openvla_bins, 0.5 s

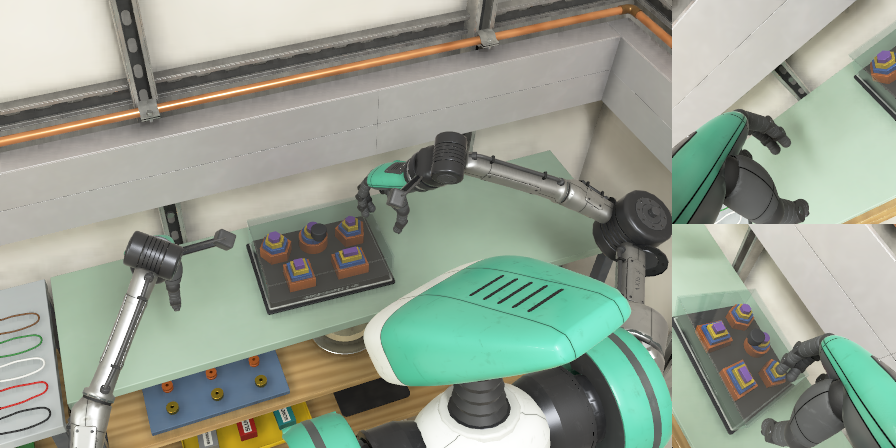R 82 -11 1355, -1 68 73, -74 -50 45, 50, tips 14 14 124, 24 79 126, 6 79 126, -10 41 64, -22 40 57. L -267 100 1254, 0 68 73, 34 69 -64, 60, tips 15 -9 125, 24 -84 126, 6 -84 125, -10 -40 66, -22 -40 59. Base. Camera 1975, 0 -69 -73

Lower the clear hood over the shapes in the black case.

156 138 124 128 141 142 134 128 128 128 128 128 128 128 128 128 128 127 129 128 128 129 128 128 128 128 128 128 159 128 128 128 128 128 128 128 128 128 128 128 128 128 128 128 128 128 128
